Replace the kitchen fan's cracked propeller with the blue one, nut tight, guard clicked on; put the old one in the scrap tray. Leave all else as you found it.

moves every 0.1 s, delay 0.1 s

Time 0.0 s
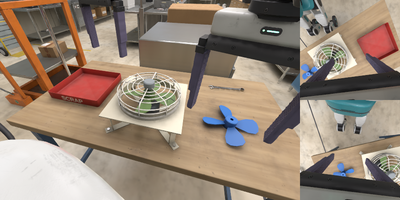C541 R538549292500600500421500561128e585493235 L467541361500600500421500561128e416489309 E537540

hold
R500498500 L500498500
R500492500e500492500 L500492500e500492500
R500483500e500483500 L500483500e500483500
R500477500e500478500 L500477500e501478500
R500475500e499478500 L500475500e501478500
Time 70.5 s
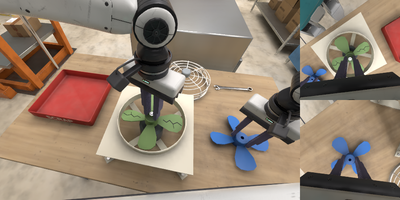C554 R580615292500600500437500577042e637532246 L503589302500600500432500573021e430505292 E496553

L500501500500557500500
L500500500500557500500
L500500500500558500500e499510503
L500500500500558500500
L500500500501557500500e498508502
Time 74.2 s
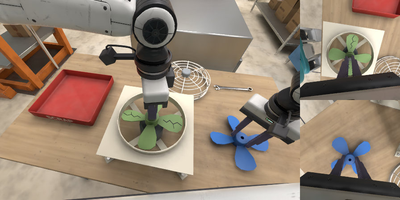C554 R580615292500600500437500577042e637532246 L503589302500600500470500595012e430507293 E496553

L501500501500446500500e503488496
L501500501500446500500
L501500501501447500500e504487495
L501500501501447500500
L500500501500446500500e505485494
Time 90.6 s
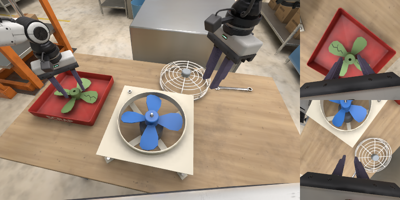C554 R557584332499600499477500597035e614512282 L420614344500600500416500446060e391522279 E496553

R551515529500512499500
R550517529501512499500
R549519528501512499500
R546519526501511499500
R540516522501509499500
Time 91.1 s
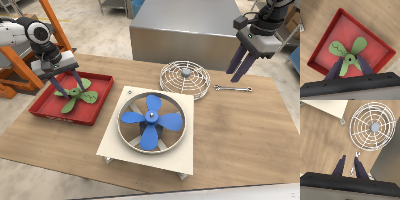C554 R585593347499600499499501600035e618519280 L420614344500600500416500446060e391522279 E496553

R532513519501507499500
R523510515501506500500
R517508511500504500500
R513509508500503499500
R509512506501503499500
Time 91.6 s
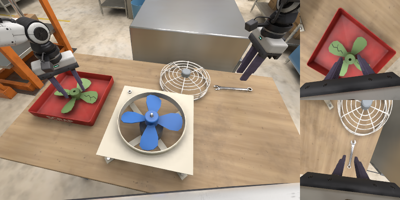C554 R598599354499600499510501600035e616522283 L420614344500600500416500446060e391522279 E496553

R506515503
R503517501e499503502
R501517501
R500514501
R500509500
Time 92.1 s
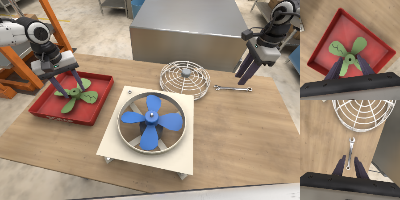C554 R600608355500600500511500599035e616525284 L420614344500600500416500446060e391522279 E496553

hold
hold
hold
R500511500 L501484500e501489499
R499521501 L502467500500500500468
R499523501 L509462499
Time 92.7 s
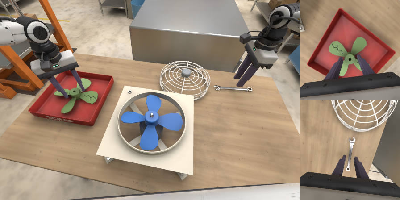C554 R599612355500600500511500599035e615527284 L420609344500600500416501446060e391518278 E496553

R499519501 L516467496499499500500
R499515500 L524473495499498500500
R500512500 L532478494500497500500
L540481492500496500500e515485507
L547480492500496500500e521483510
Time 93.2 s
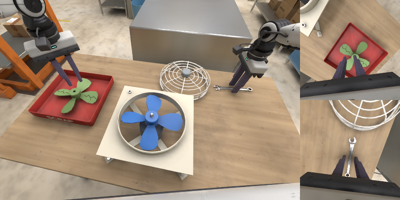C554 R599621356500600500511500599035e614531286 L433593342500600500418500443028e396511279 E496553

R500500500 L552478491500496500500e524484511
L556478489499495500500e528484511
L557482489499495500500e531486512
R500500500500500500465 L556487489500496500500e532489512
L550493490500496499500e529493510
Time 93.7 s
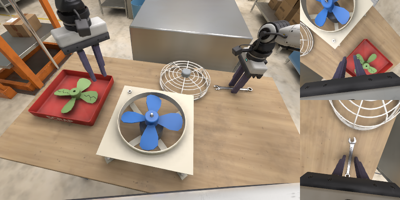C554 R599621356500600500511500599035e614530286 L463583336499600500423499436028e412502285 E496553

L541498492500497499500e525496508
L531500495500498499500
L522502496500498499500
L514508497
L508513499
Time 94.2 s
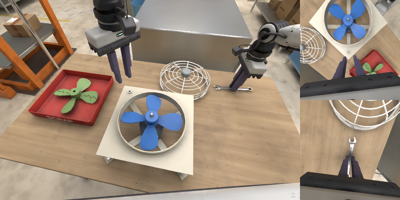C554 R599621356500600500511500599012e614530286 L481582333500600500427500432028e422502289 E496553

L503516500500500500500
L501515500
L500509499
L500503500
hold
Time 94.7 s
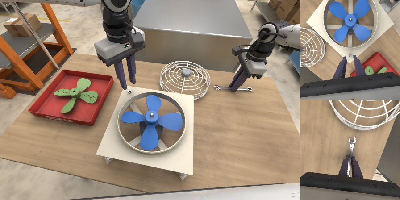C554 R599621356500600500511500599012e614530285 L482589332500600500427500432028e423504290 E496553

hold
L500512500
L500524500e502508504
L500525500
L500517500
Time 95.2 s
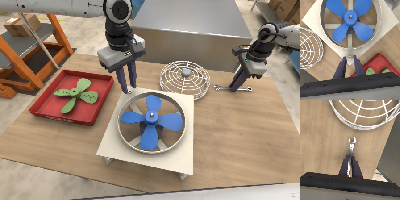C554 R599621356500600500511500599012e614531285 L482597332500600500427500432028e423508292 E496553

L500509499
hold
hold
L500500500500500500472
hold
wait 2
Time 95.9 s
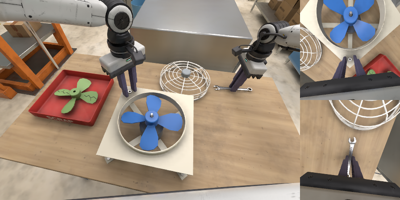C554 R599621356500600500511500599012e614531286 L482599332500600500427500432019e423509292 E496553

hold
hold
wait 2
L500484500
L500469500
L503465496
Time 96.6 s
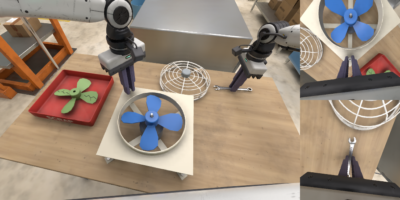C554 R599621356500600500511500599012e614531286 L483592332500600500427500432012e422506291 E496553

L506469491500499500500e502482493
L511477483500494500500e505481493
L516486475500490500500
L520494470500488500500
L522498468499488500500
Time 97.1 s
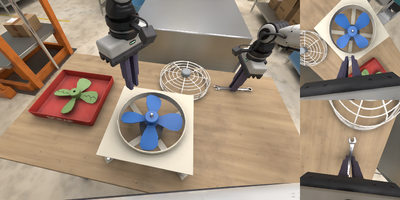C554 R599621356500600500511500599012e614531286 L489581322500600501436501423012e425497287 E496553

L523499466499488500500
L523500466499488500500e514487495
L519500471500490500500
L514501478500492500500
L511503484499494499500
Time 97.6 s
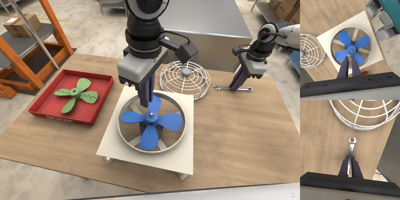C554 R599621356500600500511500599012e614530286 L500581305499600500453500412012e432491285 E496553

L509506488499496499500
L505510492
L502511497500499500500
L500507500
L500503500
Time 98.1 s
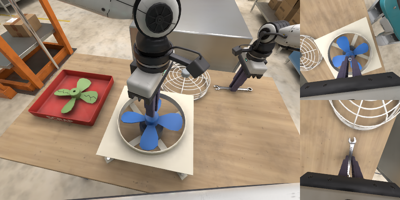C554 R599621356500600500511500599012e614530285 L503586302500600500457500410012e434492286 E496553

hold
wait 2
L500501500
L501503500
L501505500
L500505500
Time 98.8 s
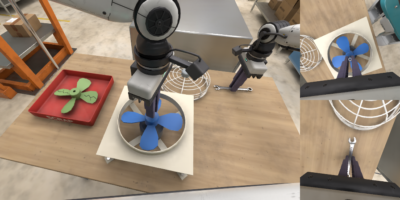C554 R599621356500600500511500599012e614530285 L503587302500600500457500410012e435492287 E496553

L500505500
L500505500
L500505500
L500503500
L500500500
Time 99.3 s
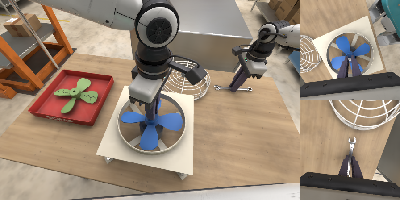C554 R599621356500600500511500599012e614530285 L503589302500600500457500410012e435493287 E496553

hold
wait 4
L500500499501524500500
L500500499501548500500
L500500499500556500500e494514507
L500500500500556500500
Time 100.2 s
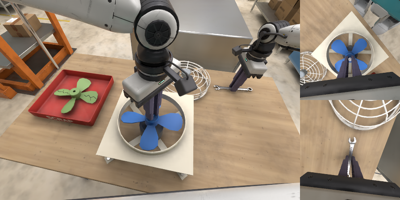C554 R599621356500600500511500599012e614530285 L503589301500600501415500447012e433498289 E496553

L500500500500556501500
L501500500500556501500e497513505
L501500500500556500500
L501500500499557500500e497512504
L501500500499557501500
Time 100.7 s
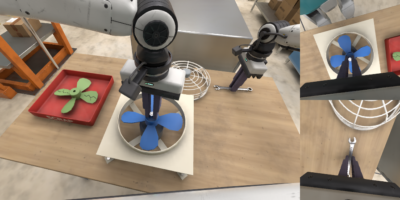C554 R599621356500600500511500599012e614530285 L503589301500600500413500550012e430505292 E496553

L502500500500556500500
L502500500500556500500e498509503
L502500499500557500500
L502500499500557500500
L503500499500557500500e498508502
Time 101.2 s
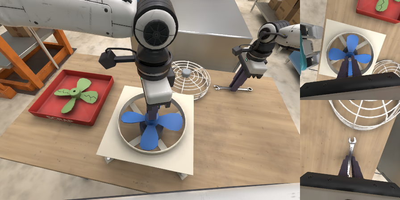C554 R599621356500600500511500599012e614530285 L503589302499600501502499600012e429511294 E496553

L503500499499557500500
L503500498499556500500
L502500498499556499500e499508502
L502500498499557499500
L502500497499557500500
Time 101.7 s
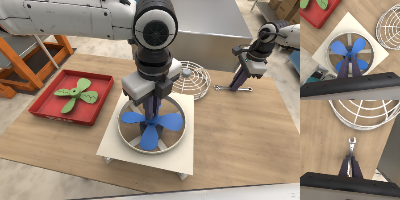C554 R599621356500600500511500599012e614531285 L503590302499600501589500546012e428516295 E496553

L502500497499557500500e499506501
L502500497499557500500
L501500497499557500500
L501500497499557500500e500506501
L501500497499553501510
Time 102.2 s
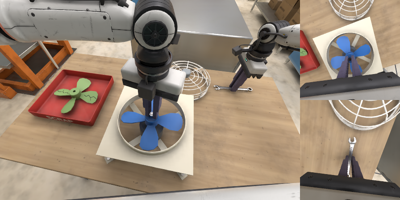C554 R599621356500600500511500599012e614530285 L503589302500600501582501443012e428520296 E496553

L501500497499532501509
L500500498499511500500
L500500498
hold
hold
hold
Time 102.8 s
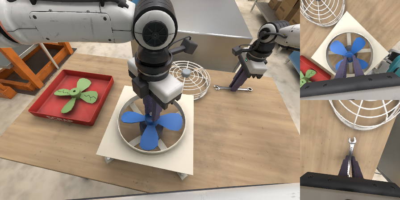C554 R599621356500600500511500599012e614530285 L503589301500600500562500422021e428521296 E496553

hold
L500500500500476500500
L500500501500452500500e500493499
L500500501500443500500
L500500500500443500500
L500500499500443500500e499491498
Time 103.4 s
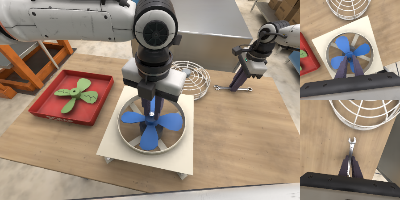C554 R599621356500600500511500599012e614531286 L503590302500600500598500479021e428519296 E496553

L500500499500443500500
L500500500500443500500
L500499500500442500500
L500500500500442500500e501490498
L500500500501443500500
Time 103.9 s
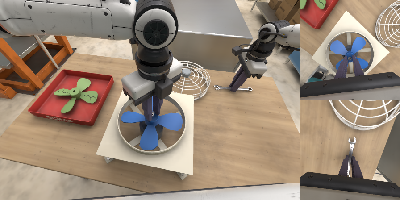C554 R599621356500600500511500599012e614530285 L503589301500600500563500577021e429514295 E496553

L500500500501443500500
L500500500500443499500e501490497
L500500500500443499500
L500500500500443500500
L500500500499443500500e503489497
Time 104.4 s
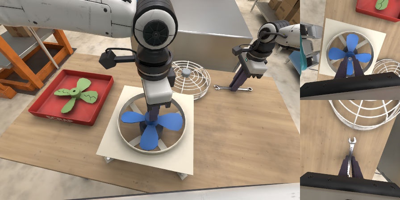C554 R599621356500600500511500599012e614530285 L503589301500600501461499592021e430509293 E496553

L500500500500443499500
L500499500500443500500
L500500499500442500500e504487496
L500500500500442500500
L500500500500443499500e504486494
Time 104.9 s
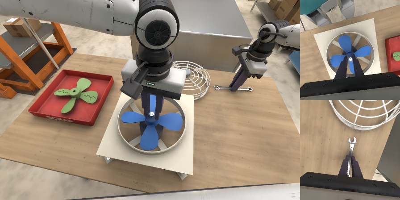C554 R599621356500600500511500599012e614531285 L503590301499600501400499508021e432502291 E496553

L500500500500443499500
L500500499500443500500
L500500500500443500500e507484493
L500500500500447499487
L500499500500467499500
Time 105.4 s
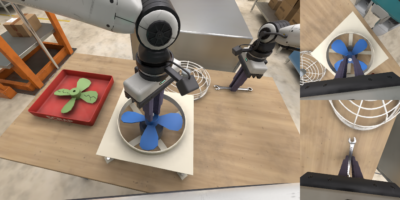C554 R599621356500600500511500599012e614530285 L503589302500600500446500416021e435494288 E496553

L500500500500489500500
hold
L499500500500500500500
hold
L499500500500500500495
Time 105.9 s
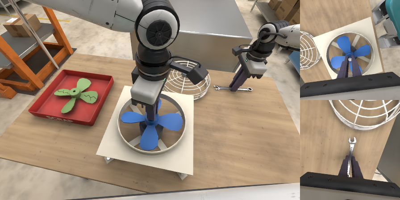C554 R599621356500600500511500599012e614530285 L503589302500600500464500407012e435494287 E496553

hold
hold
L499500499500525501500
L499500499500549501500e495512506
L499500500499557501500
L499500500499557501500e495515507
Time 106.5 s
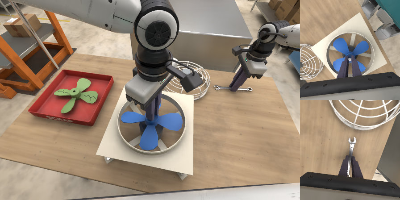C554 R599621356500600500511500599012e614530285 L503589301500600501425500434012e433498289 E496553

L500500500500557500500
L500500501500557500500e496513505
L500500501500557500500
L501500501500557500500
L501500501500557500500e499511504
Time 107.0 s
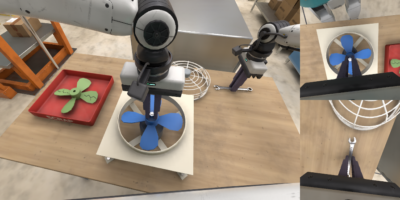C554 R599621356500600500511500599012e614530286 L503589301500600500407500535012e430506292 E496553

L502500500500558500500
L502500500500558500500
L502500500500557500500e500510503
L503500500500557499500
L503500499499558499500e499508502
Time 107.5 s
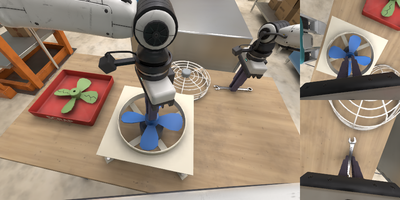C554 R599621356500600500511500599012e614530285 L502590302499600500488500599012e429512294 E496553

L503500499499558499500
L503500498500558499500
L503500498500558499500e500508502
L503500497499558500500
L502500497499557500500
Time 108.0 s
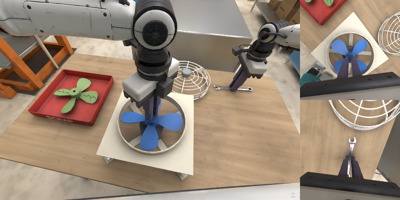C554 R599621356500600500511500599012e614530285 L503590302499600501583500556012e429516295 E496553

L502500497499557500500e499506501
L502500497499558500500
L501500497499558500500
L501500497499558500500e499506501
L500500497499554500510
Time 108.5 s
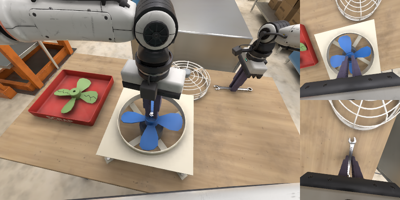C554 R599621356500600500511500599012e614530285 L503590302500600501588501452012e428520296 E496553

L500500497499533500509
L500500497499512500500
hold
hold
hold
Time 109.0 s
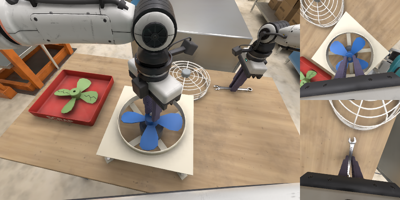C554 R599621356500600500511500599012e614531286 L503590301500600501561500421022e428522296 E496553

hold
hold
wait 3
L500500500500475500500
L500500500500451500500e501493499
L500500500500444500500
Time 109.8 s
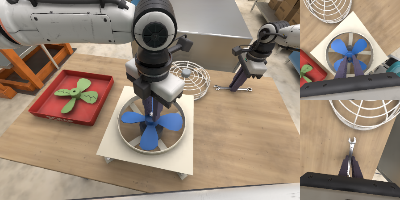C554 R599621356500600500511500599012e614531285 L503590301500600500585500448021e428520296 E496553

L500500500500443500500e502493499
L499500500500443500500
L500499500500443500500e499490498
L500500500500442500500
L500500500500442500500
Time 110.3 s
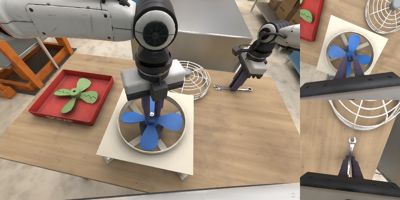C554 R599621356500600500511500599012e614530286 L503590302500600500586500552021e429516295 E496553

L500500500500443500500e501491498
L500500500500443500500
L500500500500443500500
L500500500500443500500e501491498
L500500500500443500500
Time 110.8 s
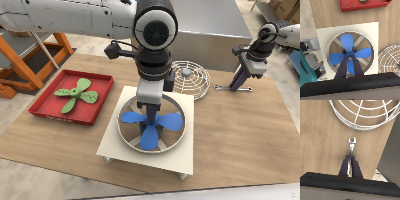C554 R599621356500600500511500599012e614530285 L503590302500600500494500600021e429512294 E496553

L500500500500443500500e502489497
L500500499500443500500
L500499500500443500500
L500500500500443500500e503488496
L500500500501442500500
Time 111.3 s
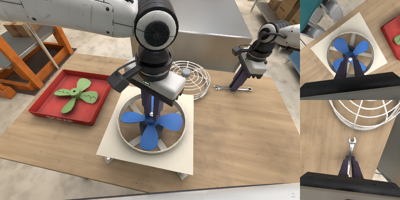C554 R599621356500600500511500599012e614530285 L503590302500600500409500541021e431505292 E496553

L500500500500442500500e503486495
L500500500500443499500
L500500500500443499500
L500500499500443500500e506486494
L500500500500443500500
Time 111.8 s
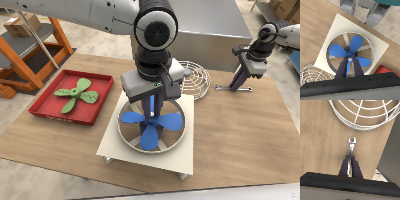C554 R599621356500600500511500599012e614530285 L503590301500600500422500438021e433498289 E496553

L500499500500447500486e506485493
L500500500500467500500
L500500500
hold
L500500500500500500500
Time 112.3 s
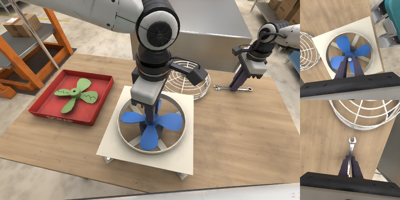C554 R599621356500600500511500599012e614531285 L503590301499600500462500407021e435494288 E496553

L500500500
hold
hold
hold
hold
L500500499500524500500
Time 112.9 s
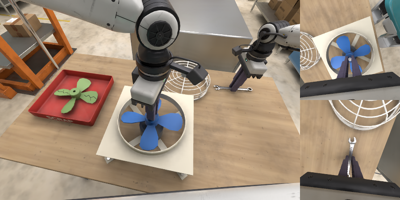C554 R599621356500600500511500599012e614531285 L503590302499600500462500407012e435494288 E496553

L500500499500549500500e492513506
L500500499499557500500
L500500500499557500500e493514506
L500500500499557500500
L500500500500557500500
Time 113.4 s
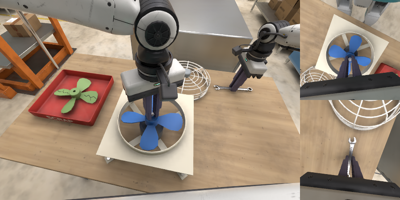C554 R599621356500600500511500599012e614530286 L503590302500600500401500483012e432502291 E496553

L501500500500557500500e496512504
L501500500500557500500
L501500500500557500500e497511504
L501500500499557500500
L502500500499557500500e499510503
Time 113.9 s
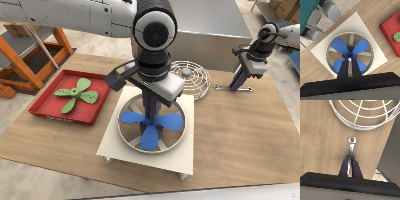C554 R599621356500600500511500599012e614531285 L503590302499600500439500579012e430509293 E496553

L502500499500557500500
L502500499500558499500
L502500499499558499500e498508502
L502500499500557500500
L502500498500557500500
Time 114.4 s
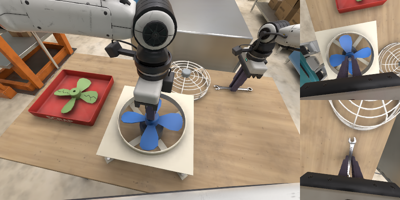C554 R599621356500600500511500599012e614530285 L503590302499600501542500591012e429514295 E496553

L502500498499558500500
L502500498499558499500e499506501
L502500498499557499500
L502500497499557500500
L501500497499558500500
